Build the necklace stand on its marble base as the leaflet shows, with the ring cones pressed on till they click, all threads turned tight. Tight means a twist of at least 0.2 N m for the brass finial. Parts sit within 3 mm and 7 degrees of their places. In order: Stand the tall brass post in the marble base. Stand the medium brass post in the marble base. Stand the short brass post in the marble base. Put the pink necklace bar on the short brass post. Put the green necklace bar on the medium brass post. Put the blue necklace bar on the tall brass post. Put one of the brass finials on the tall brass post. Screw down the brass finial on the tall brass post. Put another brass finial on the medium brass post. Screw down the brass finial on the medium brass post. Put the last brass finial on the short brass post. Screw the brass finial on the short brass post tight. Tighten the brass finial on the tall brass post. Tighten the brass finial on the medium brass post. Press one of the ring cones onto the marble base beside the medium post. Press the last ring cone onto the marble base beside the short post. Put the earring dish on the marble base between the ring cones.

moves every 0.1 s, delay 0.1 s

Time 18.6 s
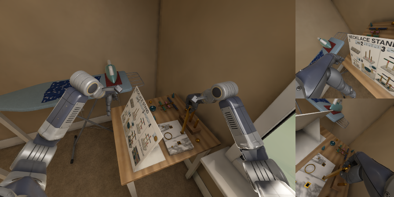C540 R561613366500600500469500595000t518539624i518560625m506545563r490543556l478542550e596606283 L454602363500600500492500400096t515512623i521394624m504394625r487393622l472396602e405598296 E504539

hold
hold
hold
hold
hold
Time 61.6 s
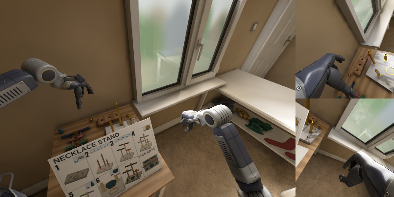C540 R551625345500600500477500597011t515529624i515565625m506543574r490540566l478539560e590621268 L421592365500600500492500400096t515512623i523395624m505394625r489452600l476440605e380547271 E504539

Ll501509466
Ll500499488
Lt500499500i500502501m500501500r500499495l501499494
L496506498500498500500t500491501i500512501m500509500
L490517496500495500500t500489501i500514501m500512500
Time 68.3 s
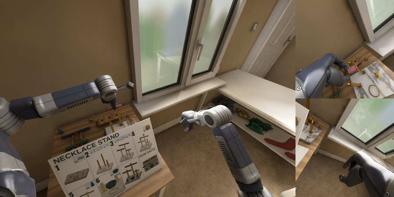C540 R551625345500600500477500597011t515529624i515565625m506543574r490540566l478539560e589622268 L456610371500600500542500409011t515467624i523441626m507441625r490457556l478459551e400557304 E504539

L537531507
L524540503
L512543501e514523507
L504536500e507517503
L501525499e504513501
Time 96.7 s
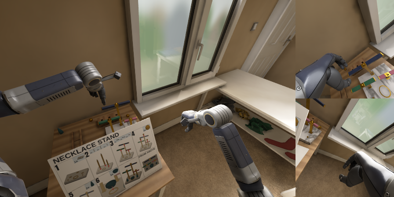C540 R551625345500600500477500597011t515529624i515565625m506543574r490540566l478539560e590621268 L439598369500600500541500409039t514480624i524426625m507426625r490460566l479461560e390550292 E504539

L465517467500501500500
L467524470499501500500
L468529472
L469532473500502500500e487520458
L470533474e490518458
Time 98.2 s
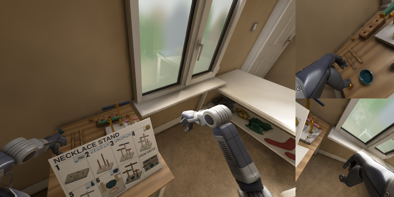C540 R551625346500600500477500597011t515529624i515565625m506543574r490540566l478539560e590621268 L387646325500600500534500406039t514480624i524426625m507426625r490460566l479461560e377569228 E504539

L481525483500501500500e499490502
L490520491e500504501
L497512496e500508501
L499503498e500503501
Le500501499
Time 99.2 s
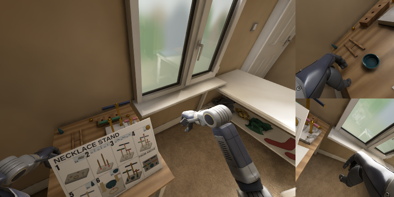C540 R551625346500600500477500597011t515529624i515565625m506543574r490540566l478539560e590622268 L378659317500600500533500406039t514480624i524426625m507426625r490460566l479461560e377565227 E504539

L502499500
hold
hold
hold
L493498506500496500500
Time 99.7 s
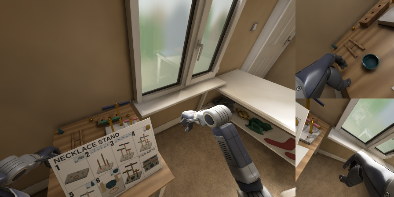C540 R551625346500600500477500597011t515529624i515565625m506543574r490540566l478539560e590622268 L378659317500600500533500406039t514480624i524426625m507426625r490460566l479461560e377565227 E504539

L484496515500491500500
L477494523500486500500
L474494526500484500500e496509522
L478500520500487500500e497509521
L486505512500492501500e499511514
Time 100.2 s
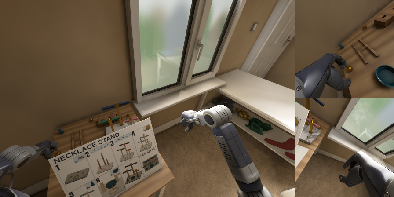C540 R551625346500600500477500597011t515529624i515565625m506543574r490540566l478539560e590622268 L369657327500600500550499413039t514480624i524426625m507426625r490460566l479461560e376568235 E504539

L494504505501496501500e500508507
L499501501e500503503
Le500501501
L501499499
hold
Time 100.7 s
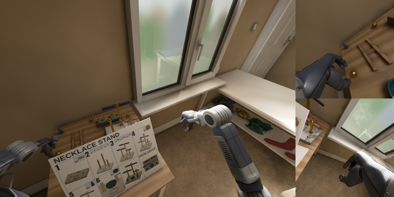C540 R551625346500600500477500597011t515529624i515565625m506543574r490540566l478539560e590622268 L365659330500600500556500417039t514480624i524426625m507426625r490460566l479461560e375571239 E504539

hold
L505507501
L509515503
L508519502
L504518500
L501511499
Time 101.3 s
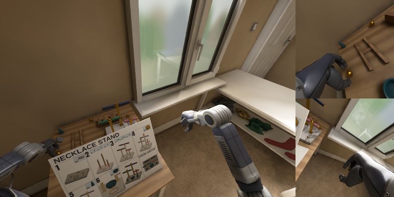C540 R551625346500600500477500597011t515529624i515565625m506543574r490540566l478539560e590622268 L367665331500600500556500417039t514480624i524426625m507426625r490460566l479461560e376576239 E504539

hold
hold
Lt501495500i500504500m500504500
Li500505500m500505500
L501499499t500495500i500505500m500505500
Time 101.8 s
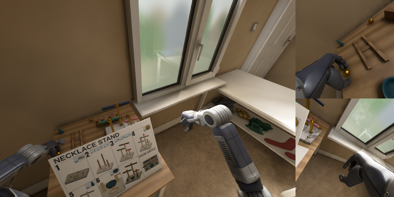C540 R551625346500600500477500597011t515529624i515565625m506543574r490540566l478539560e590622268 L368668331500600500556500417035t515478624i524428625m507428625r490460566l479461560e377579240 E504539

Lt500496500i500505500m500505500
Lt500497500i500505500m500505500
Lt500497500i500505500m500505500
Lt500496500i500505500m500505500
Li500505500m500505500
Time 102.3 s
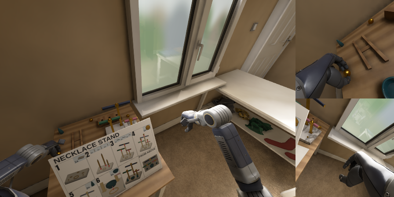C540 R551625346500600500477500597011t515529624i515565625m506543574r490540566l478539560e590622268 L368668331500600500556500417022t515473624i524436625m507435625r490460566l479461560e377579240 E504539

Lt500497499i500501499m500501499
Lt501490497i499503498m499503498r500500498l500500498
Lt501484495i499506498m499506497r500500497
Lt501484495i499508498m500508497l501500497
Li499509498m500508497r500500497
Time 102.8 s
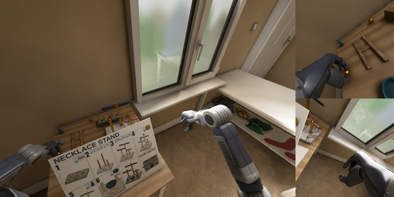C540 R551625346500600500477500597011t515529624i515565625m506543574r490540566l478539560e590622268 L368668331500600500556500417019t515470624i524437625m506436625r490460564l479461558e377579240 E504539

Lt501485496r500500497l501500498
Ll500500498
Lr500500497l500500498
hold
L501497500r499500497l500499498
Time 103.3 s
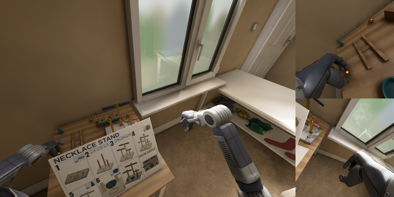C540 R551625346500600500477500597011t515529624i515565625m506543574r490540566l478539560e590622268 L368668331500600500556500417018t515471624i524437625m506437625r491460560l479461554e377579240 E504539

L501486500
L503474501500501500500
L512463505500505500500r500499499l500499498e495470504
L521457510500510500500e495463510
L530458516500514500500e496463514
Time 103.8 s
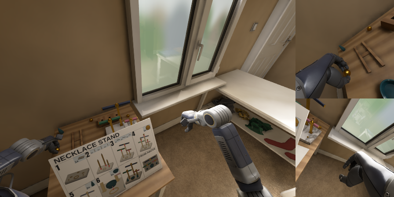C540 R551625346500600500477500597011t515529624i515565625m506543574r490540566l478539560e590622268 L371656333500600500552500415018t515471624i524437625m506437625r490459557l478459552e376572240 E504539

L535461519500516500500r500499499e499467518
L537463520500517500500e501467521
L537463520500517500500
L537462520500517500500r500498499l500499500
L537463520500517499500
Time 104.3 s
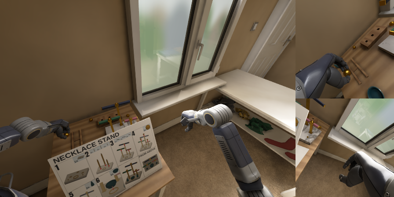C540 R551625346500600500477500597011t515529624i515565625m506543574r490540566l478539560e590621268 L389634344499600500524500403018t515471624i524437625m506437625r490458556l478459551e375552248 E504539

L536463520500517499500
L536463520500517500500
L537463520500517500500e501501517
L537464520500517500500
L537465520500517499500
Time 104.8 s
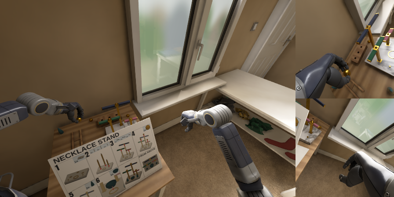C540 R551625346500600500477500597011t515529624i515565625m506543574r490540566l478539560e590622268 L409615355500600500492500400018t515471624i524437625m506437625r490457556l478458551e377545257 E504539

L538466521501517499500
L541471522501518500500e507512534
L543478524500519500500e510516540
L545489525500519500500e515514544
L547497526500518500500e520510545
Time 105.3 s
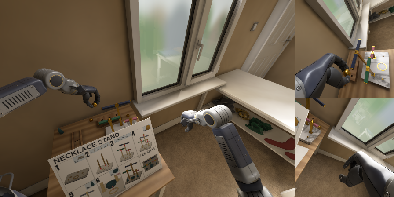C540 R551625345500600500477500597011t515529624i515565625m506543574r490540566l478539560e590622268 L431600368500600500459500409018t515471624i524437625m506437625r490457556l478458551e381549274 E504539

L547504526500517500500e524512545
L543509523501515500500e524516540
L531512516501511500500e518515527
L517513508501506500500e511510515
L507509503
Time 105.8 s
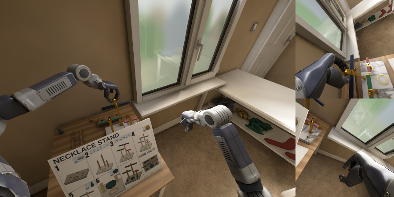C540 R551625345500600500477500597011t515529624i515565625m506543574r490540566l478539560e589622267 L452605380500600500436500423018t515471624i524437625m506437625r490457556l478458551e391556294 E504539

L502503500500501499500
L501500499
L501500499501500500500
hold
hold
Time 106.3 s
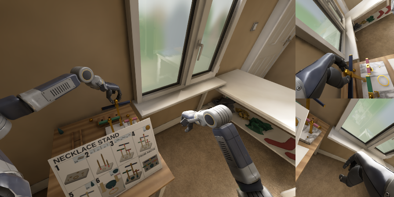C540 R551625345500600500477500597011t515529624i515565625m506543574r490540566l478539560e589622268 L453607380500600500435500424018t515471624i524437625m506437625r490457556l478458551e393557296 E504539

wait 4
L500499498
hold
hold
hold
L500500499
L500501500
L500502500
L500502499i498509497
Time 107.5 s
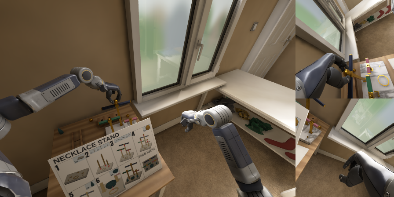C540 R551625345500600500477500597011t515529624i515565625m506543574r490540566l478539560e589622268 L453607380500600501435500424018t515471624i524437625m506437625r490457556l478458551e393558296 E504539

L500503498
L500503498
L500503499
L500504499
L500504499
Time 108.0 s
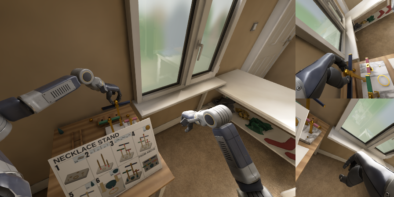C540 R551625345500600500477500597011t515529624i515565625m506543574r490540566l478539560e589622268 L453609381500600501435501424018t515471624i524438625m506437625r490457556l478458551e392559296 E504539

hold
hold
hold
hold
hold
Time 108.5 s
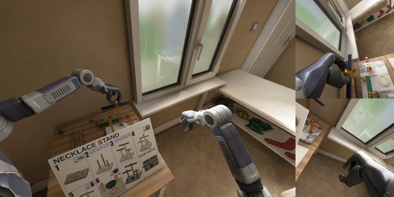C540 R551625345500600500477500597011t515529624i515565625m506543574r490540566l478539560e589622268 L453610380500600500435500424018t515471624i524438625m506438625r490457556l478458551e393559296 E504539

hold
hold
hold
hold
hold
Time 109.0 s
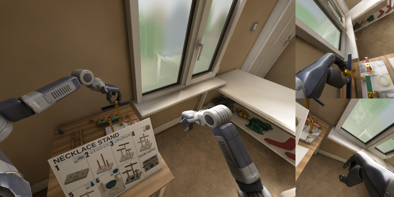C540 R551625345500600500477500597011t515529624i515565625m506543574r490540566l478539560e589622268 L453610380500600501435500424018t515471624i524438625m506438625r490457556l478458551e393559296 E504539

L499500498500519500500e506521507
L497500498500537500500
L498500499500545500500
L500499499500546500500
L501500499500545500500e541497532
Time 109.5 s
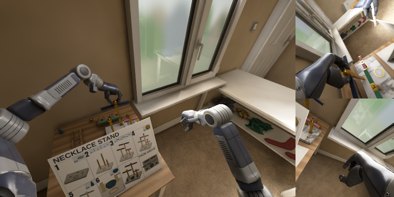C540 R551624345500600500477500597011t515529624i515565625m506543574r490540566l478539560e590621268 L452609380500600500413500451018t515471624i524438625m506437625r490457556l478458551e398567302 E504539

L501500499501543500500t501485496i498507498m500506498
L501499498501530500500t500493498i499503499m500503499
L501499498500513500500t500501500i501500500m500499500
L500500498500504501500t500502500i501499500m500498500
L499500498t500503500i500498500m500497500
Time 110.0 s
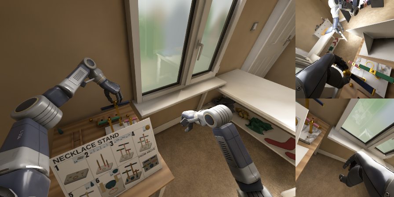C540 R551625345500600500477500597011t515529624i515565625m506543574r490540566l478539560e589621268 L452610380501600500402501518019t515471624i523437625m506437625r490457556l478458551e415565314 E504539

L499500498500488501500t500503500i499497500m500497500
L500499499500471500500e465507478
L499499498500461500500t500501500i500497500m500498500r500502504l500502503
L499498498500456500500r500501503l500501503e462502470
L500498499501453500500m500499500r500501502l500501502e466490470
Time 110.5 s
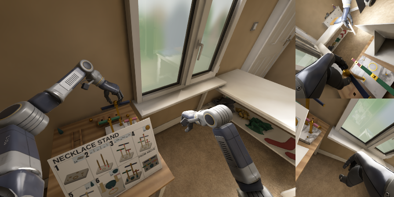C540 R551625345500600500477500597011t515529624i515565625m506543574r490540566l478539560e589621268 L452610380499600500401499484027t515475624i523433625m506433625r490457557l478459552e404567306 E504539

L501499498501454499500r500503504l501502503
L502500498500458499500l501502503e485476484
L502499499500460499500r500502503l501501503
L501499499500461500500r500500502
L501499499500462500500r500500502l500500502
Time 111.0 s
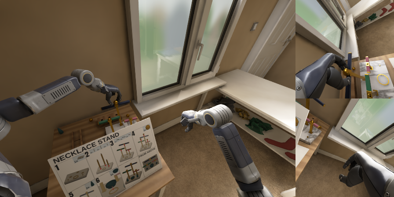C540 R551625345500600500477500597011t515529624i515565625m506543574r490540566l478539560e590621268 L452610380499600500438499422029t515475624i524432625m506432626r490461562l479461556e392556295 E504539

L501499499500462500500e510487509
L501499499500459500500r500499502l500500502e511512515
L501500499500452499500e518523523
L500500500500446500500
L500499500500443501500
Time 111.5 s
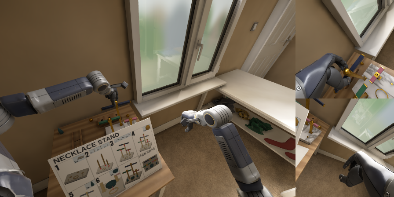C540 R551625345500600500477500597011t515529624i515565625m506543574r490540566l478539560e590621268 L452610380500600500517500401029t515475624i524432625m506432626r490460565l479461559e397554301 E504539

L500498499500449501500t500496500i500505500m500505500e541498529
L501499498500470500500
Lt500496500i500505500m500506500
Lt500501500i500501500m500506500
Lm500506500
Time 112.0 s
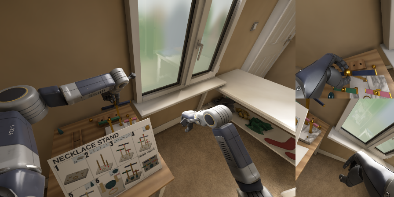C540 R551625345500600500477500597011t515529624i515565625m506543574r490540566l478539560e589622267 L452610380500600501575500434022t515473624i524435626m506437626r490460566l479461559e411554311 E504539

Lm500503500
Lt500493499i499504499m500501499
Lt501489498i499505499m500501498r500500497l501499498
Lt501491498
Lt501491498i500506499m500503499r500500497l501500497
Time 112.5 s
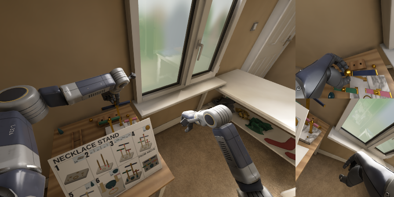C540 R551625345500600500477500597011t515529624i515565625m506543574r490540566l478539560e589622268 L452610380500600500575500434019t515472624i524436626m506440625r490460565l479461559e412554311 E504539

Lt501490498i499507498m500504499r500500497l500500498
L499500499500517500500t501489497i499508497m500505498l500500498
L498500499500541500500r500500497l500500498e466501477
L497500498500552500500t501486496i499509497m500505498l500499498
L498499499500552500500t501485496i498510498r500500497l500499498e466504471
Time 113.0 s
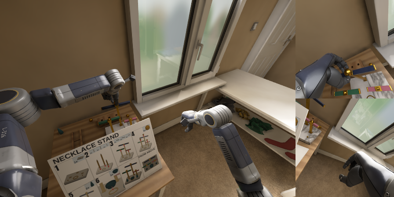C540 R551625345500600500477500597011t515529624i515565625m506543574r490540566l478539560e589622267 L452610380500600500554500416017t515471624i524437625m506442625r491460560l479460555e404554307 E504539

L500499500501549500500t501483495i498511497m499506498r499499498l500499498e474504475
L501499500501545500500l500499498
L501499500500542499500r500499499l500499498
L500499500500541499500r500499499
L500499499501540500500e501522501
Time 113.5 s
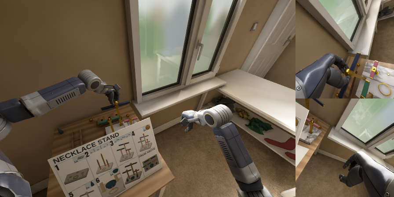C540 R551625345500600500477500597011t515529624i515565625m506543574r490540566l478539560e590621268 L452610380500600499469499405016t516471624i524437626m506443625r490459557l478459552e392559296 E504539

L500499499501540500500
L501499499501543500500t500483495r500499499
L502499499500546500500
L502499499500548500500
L502499499501546500500
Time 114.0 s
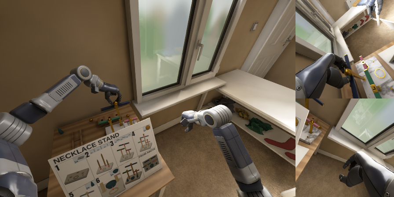C540 R551625345500600500477500597011t515529624i515565625m506543574r490540566l478539560e590622268 L452610381500600499411500454016t515471624i524437626m506443625r490458556l478458551e398570301 E504539

L501499499501543500500
L500499498501534501500t501491498i499506498m500502499
L500499498500518501500t500499500i500501500m500501500
Lt500501500i500499500m500499500
Lt500502500i500498500m500497500
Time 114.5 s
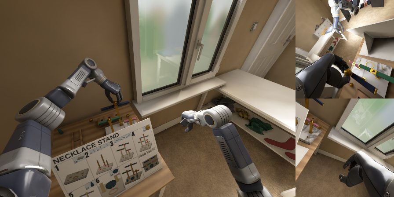C540 R551625345500600500477500597011t515529624i515565625m506543574r490540566l478539560e589622267 L453610380500600500402500518017t515471624i524436626m506442625r490458556l478458551e417567314 E504539

L499500498501493500500t500503500i500497500m500496500
L499500498501477500500t500504500i500496500m500491500r500501502l500501501e469507483
L498499497500465500500t500503500m500492500r500501504l500501504
L499499496500459500500t500501500l500501503
L500499498500455500500t500499500m501498500r500501506l501501505e467505472
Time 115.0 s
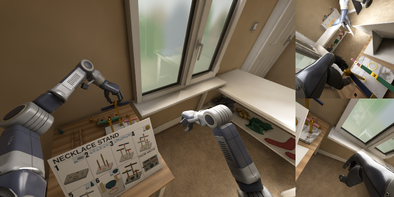C540 R551625345500600500477500597011t515529624i515565625m506543574r490540566l478539560e589621267 L452610380500600500401500490029t515476624i524431626m506433625r490459558l478459552e406569308 E504539

L501499498500453499500t500499500l500500503
L501499498500455499500i499501499r500500504l500500503e479489480
L501499499500458499500r500500502
L501499499500460500500r500500502l500500501
Re500499501 L501499498500459500500l500500501e501494502
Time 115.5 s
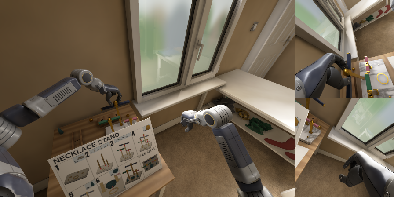C540 R551625345500600500477500597011t515529624i515565625m506543574r490540566l478539560e590621268 L452610380500600500440500420029t515475624i523432625m507432625r490460565l478460558e392566296 E504539

L501499499500457500500l501501502
L501499500500454500500
L501499500500451500500
L501500499500447500500
L500499499500444500500e541493533
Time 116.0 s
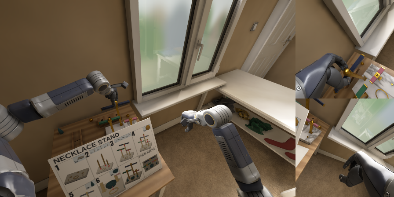C540 R551625345500600500477500597011t515529624i515565625m506543574r490540566l478539560e590621268 L452610380500600500518500402029t515475624i523432625m507432625r490460566l479461560e397561301 E504539

L500499499500449501500t500495500i500503500m500505500
L500499499500470501500
Lt500495500i500503500m500505500
Lt500501500i500501500m500505500
Li500499500m500505500
